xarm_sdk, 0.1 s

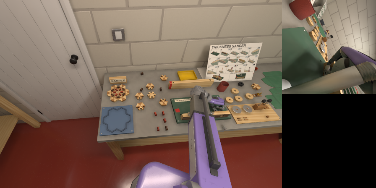R 636 -164 46, -28 -52 -81, 39 -83 40, 0, tips 14 33 122, 16 63 122, 7 32 74, -8 28 68, -17 30 59. Base. Camera 26 196 831, 57 20 -80, 33 -94 0
arm.set_servo_cartesian([636.2, -163.7, 46.0, 153.9, 25.5, 13.0])
arm.set_gripper_position(0)
arm.move_thumb(14.3, 33.4, 121.7)
arm.move_index(15.6, 63.0, 122.3)
arm.move_middle(6.8, 31.9, 74.4)
arm.move_ring(-7.7, 28.3, 67.6)
arm.move_little(-17.0, 29.9, 58.6)
base.move(0.0, 0.0, 0.0)

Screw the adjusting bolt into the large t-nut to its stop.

arm.set_servo_cartesian([636.8, -165.9, 45.8, 180.1, 30.1, 24.3])
arm.move_thumb(14.5, 32.6, 121.6)
arm.move_index(15.6, 63.9, 122.3)
arm.move_middle(6.8, 31.9, 74.7)
arm.move_ring(-7.7, 28.3, 67.7)
arm.move_little(-16.3, 30.2, 58.6)
base.move(-0.1, 0.0, 0.0)
